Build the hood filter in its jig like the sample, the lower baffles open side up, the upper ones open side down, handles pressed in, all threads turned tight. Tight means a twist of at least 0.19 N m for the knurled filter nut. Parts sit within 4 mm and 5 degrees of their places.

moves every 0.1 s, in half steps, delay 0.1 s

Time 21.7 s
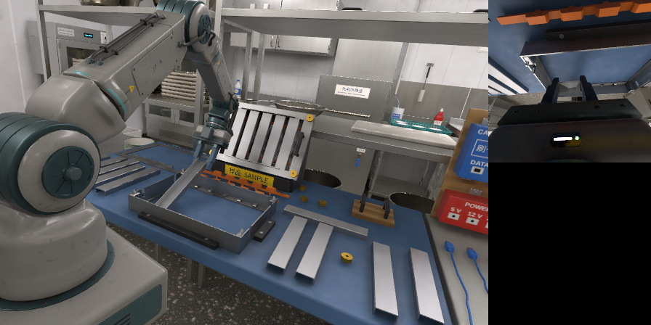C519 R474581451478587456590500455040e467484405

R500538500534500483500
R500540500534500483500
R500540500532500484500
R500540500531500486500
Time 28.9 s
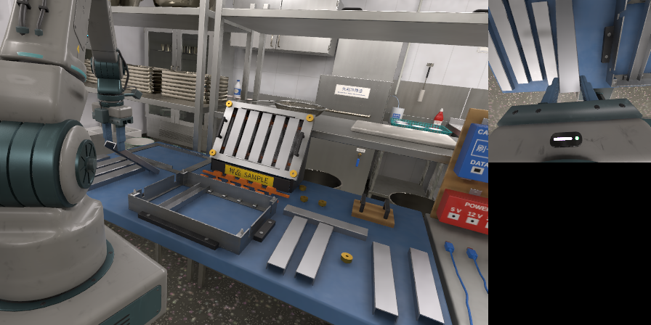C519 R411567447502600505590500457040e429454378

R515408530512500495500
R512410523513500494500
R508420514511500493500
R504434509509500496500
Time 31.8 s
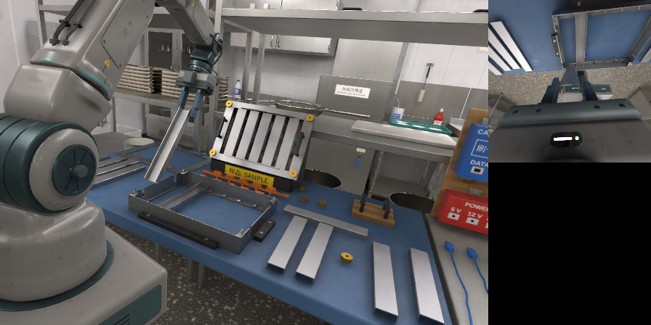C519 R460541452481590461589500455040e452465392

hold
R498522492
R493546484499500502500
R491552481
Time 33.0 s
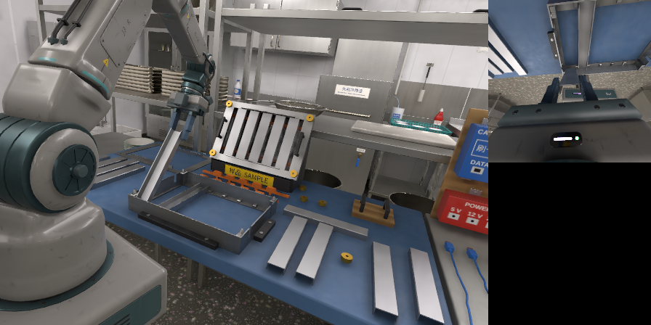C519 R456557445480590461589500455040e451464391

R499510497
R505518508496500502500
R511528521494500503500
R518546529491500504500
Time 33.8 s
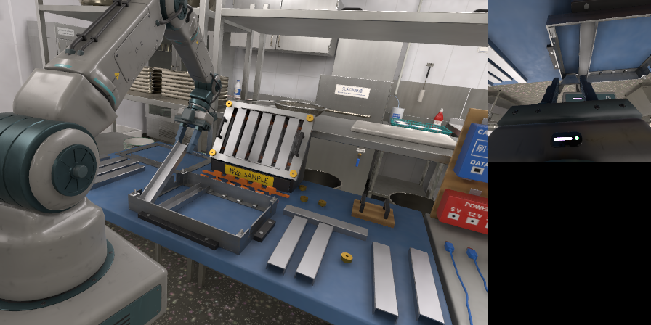C519 R460569452477586454589500455040e456477403

R507546511495498501500
R503528502497500501500
hold
hold
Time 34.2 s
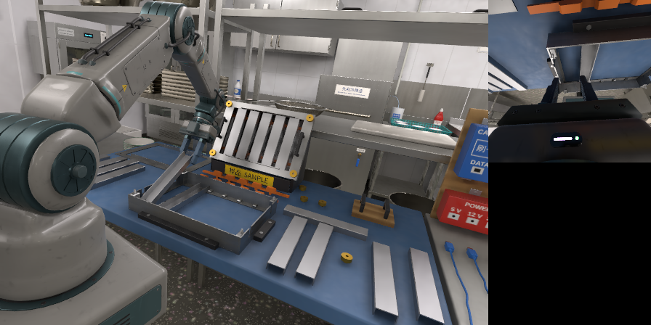C519 R462578456475583451589500455040e458486410

R499504495
R499504495
hold
R499506495501500498508
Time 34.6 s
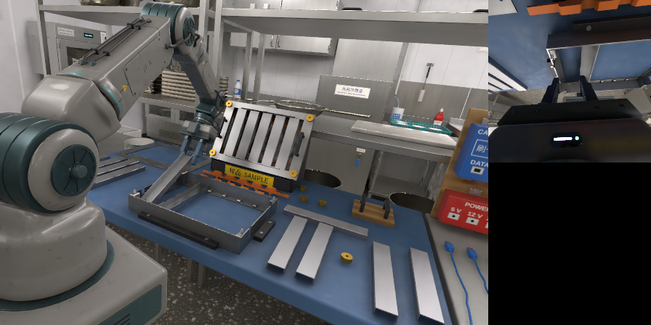C519 R462578456475584451589500455040e458487410

R499516497513498494500
R500526500525498489500
R500532500530498488500
R501538498535498488500
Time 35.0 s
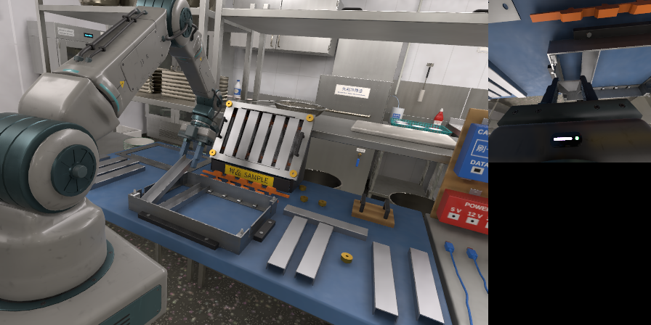C519 R462582456480590461590501456040e457483407

R501542498537498492500
R499540497538500495500
R498540499537502496500
R499540497533502499500
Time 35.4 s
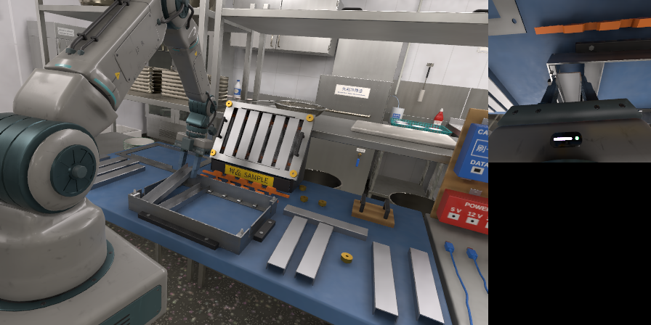C519 R462591457486598487590507457040e456475401

R499538495526502499500
R498536496520502498500
R498528496511502497500
R498522496
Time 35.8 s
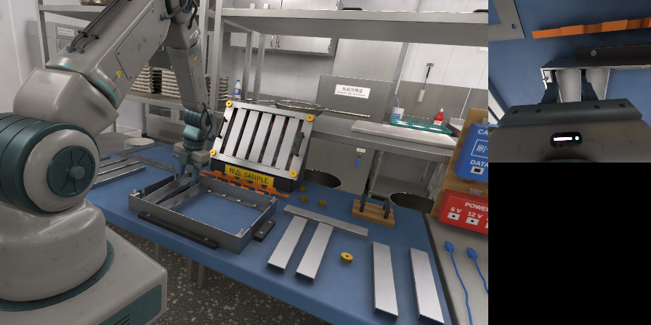C519 R462599457487599505589514456040e459472398

R498514496
hold
hold
R500498500500500500500
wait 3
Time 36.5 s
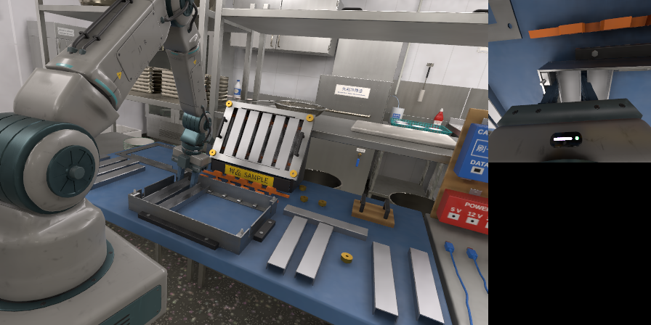C519 R462601457488599506589514456040e459473399

R500500500500500500510
R501500498500500500504
hold
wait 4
R500500500
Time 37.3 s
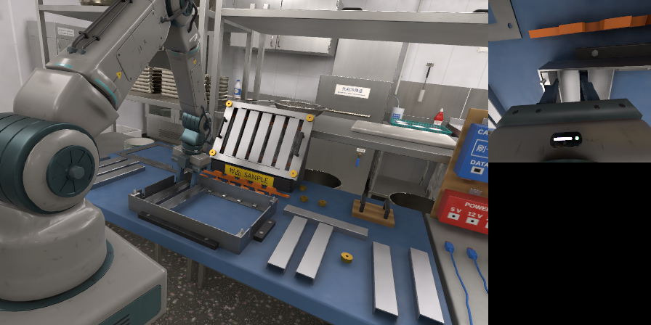C519 R462601456488599506589514456044e459473399

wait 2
R504478498
R506450494
R512422488
R520408482
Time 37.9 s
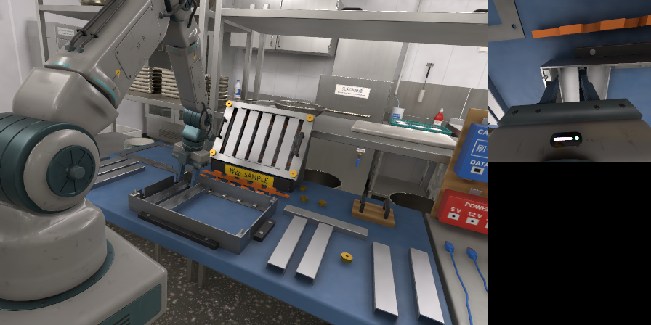C519 R463596456488599506589514456044e458470396

R538426460498498499500
R555456435497498498506
R564482419
R568494412498500496500
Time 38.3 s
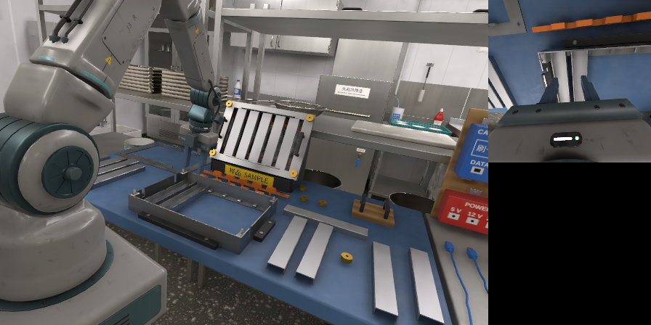C519 R470581447488599505589513457050e459460384

R567500410499500495500
R566500411499498495500
R568500412498498496500
R568500412498500496500
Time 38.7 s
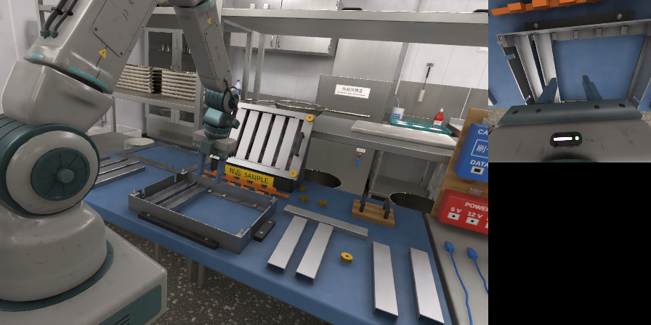C519 R485580428491600505590510457050e463455374

R568500412498500496500
R566500411496498495500
R569500411496498495500
R568500412498500496500
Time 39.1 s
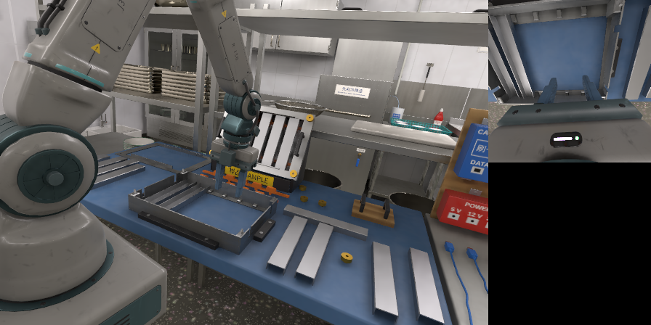C519 R500580409494600503590507458050e467453365

R566500411498500496500
R566498411499498495500
R566498411499498495500
R565500413498500496500
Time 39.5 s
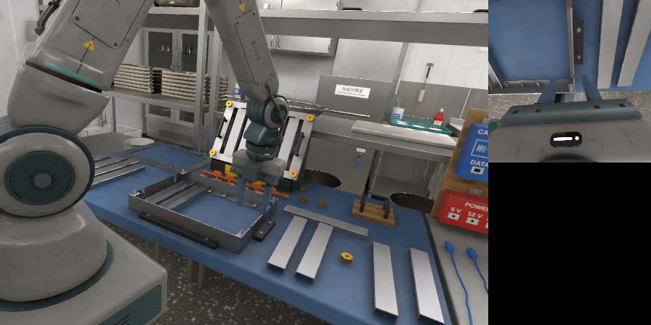C519 R514580390497600502591504458050e472452357

R558500425498500496500
R547500440498500496500
R532500458
R521500473498500499500
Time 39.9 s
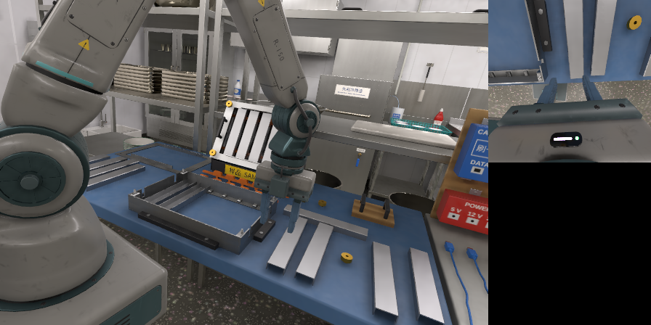C519 R527580374499600501591501459050e476452352

R510500487
hold
R500500500
hold
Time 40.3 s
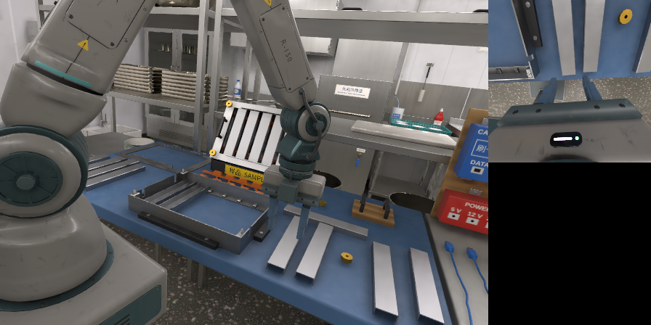C519 R529580370500600500591500459050e478452351

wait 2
R499518502
R498538503
R496560502
R496572502
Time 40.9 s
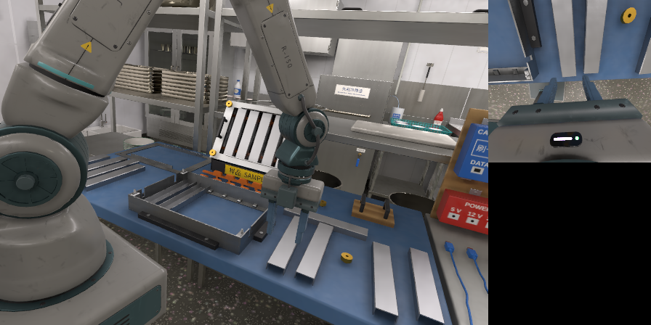C519 R529584370500600500591500459050e480454352

R499570502
R500556500
R500538500
R498524499
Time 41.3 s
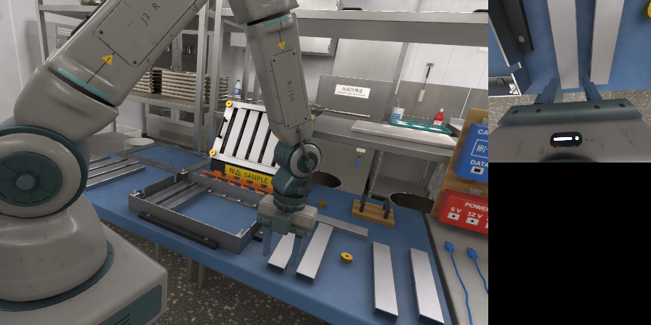C519 R529598371500600500591500459050e490461356

R500510500
hold
hold
R500500500500498500497
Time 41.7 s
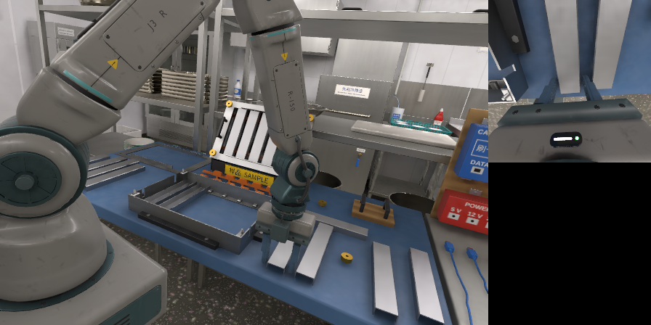C519 R529601371500600500591500459050e493463357

R500500500500498500496
hold
hold
hold
hold
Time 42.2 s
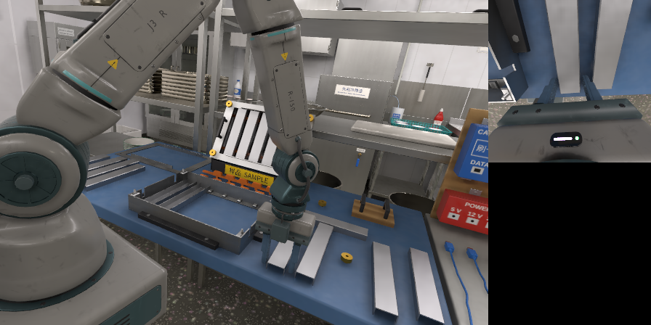C519 R529601371500600500591500460050e493463357

R500500500500500500497
hold
R500500500500500500497
hold
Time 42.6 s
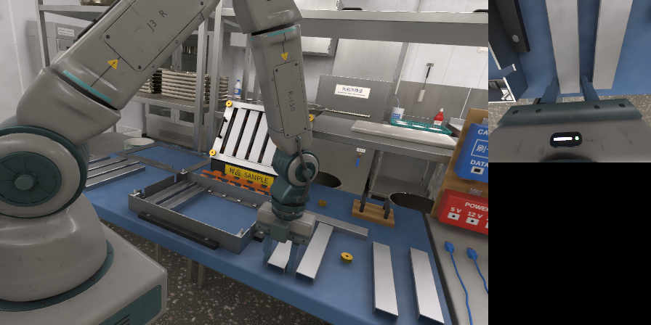C519 R529601371500600500591500460043e493463357

R500500500500500500497
hold
hold
R500500500500500500496
R500500500500500500508
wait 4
R501480503
R502456508
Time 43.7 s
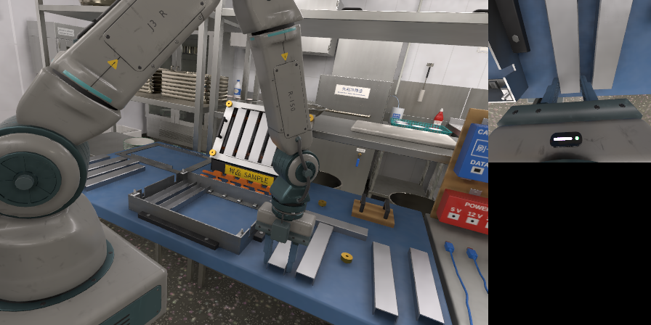C519 R529601371500600500591500459040e493463357

R506430513
R509412517501500498500
R511404525
R512404530504500498500
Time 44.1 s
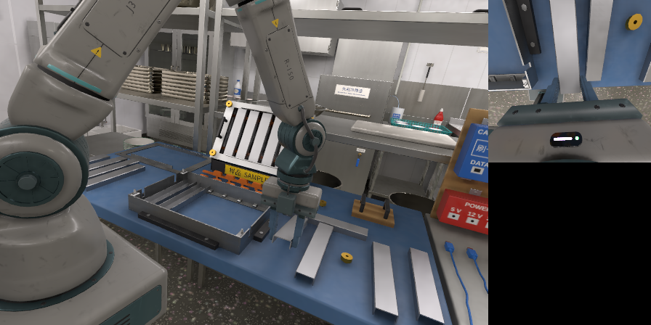C519 R530585374501600500591500459040e483456354

R516408535506500497500
R519410539509500496500
R518410541512500495500
R516408540512500495500
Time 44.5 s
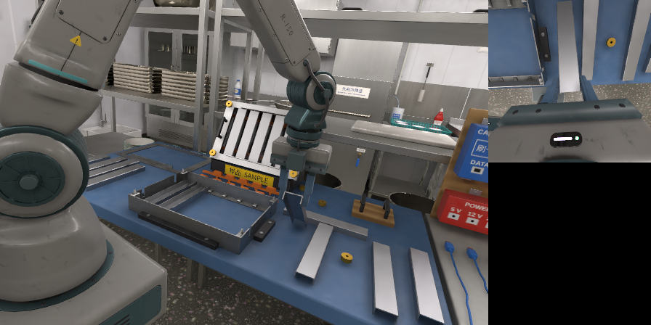C519 R534565382503600506591499459040e472450350

R513406529512500495500
R510410522512500495500
R507420516510500494500
R506436510510500494500
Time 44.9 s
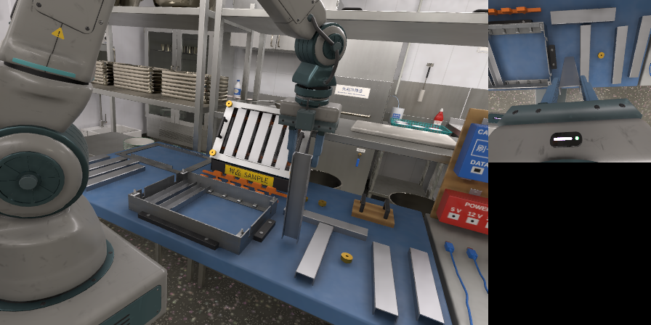C519 R536545388506599514591500460040e464446345

R503456506
R502472504504500498500
R502488501
hold
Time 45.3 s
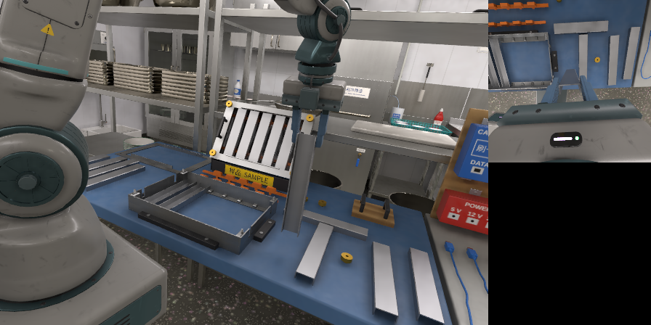C519 R537536389509598519591499459040e459445342

hold
R500500500
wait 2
R500476500500500500504
R498456503499500502500
